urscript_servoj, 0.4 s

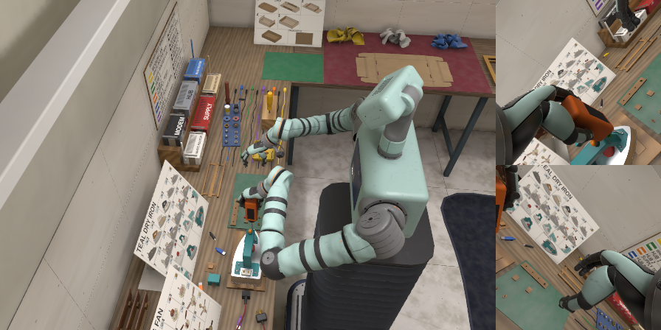R joints 15 41 -19 130 61 -111 77, 403 -231 268, 0 0 -100, 100 2 0, 52, tips 13 7 105, 20 72 105, 5 72 106. L joints 57 18 -68 108 64 -121 124, 395 -41 254, 0 1 -100, -100 8 0, 36, tips 9 -14 104, 22 -63 105, 7 -62 105. Torso joints 401. Base. Camera 283 880 1487, 9 -67 -74, -99 -12 -1
servoj([0.2685, 0.7214, -0.3389, 2.2678, 1.0667, -1.9429, 1.3434]) # right
rq_move(91) # right
set_thumb([0.013, 0.007, 0.105]) # right
set_index([0.020, 0.072, 0.105]) # right
set_middle([0.005, 0.072, 0.106]) # right
servoj([1.0007, 0.3213, -1.1899, 1.8912, 1.1204, -2.1124, 2.1660]) # left
rq_move(140) # left
set_thumb([0.009, -0.014, 0.104]) # left
set_index([0.022, -0.063, 0.105]) # left
set_middle([0.007, -0.062, 0.105]) # left
set_torso([0.401])
set_base([0.000, 0.000, 0.0000])

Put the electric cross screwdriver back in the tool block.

set_thumb([0.013, 0.008, 0.105]) # right
set_index([0.020, 0.072, 0.106]) # right
set_middle([0.005, 0.071, 0.106]) # right
servoj([1.0424, 0.3713, -1.1430, 1.9083, 1.1333, -2.0065, 1.9861]) # left
rq_move(188) # left
set_thumb([0.015, -0.040, 0.098]) # left
set_index([0.020, -0.053, 0.103]) # left
set_middle([0.006, -0.048, 0.100]) # left
set_base([0.000, 0.000, -0.0001])
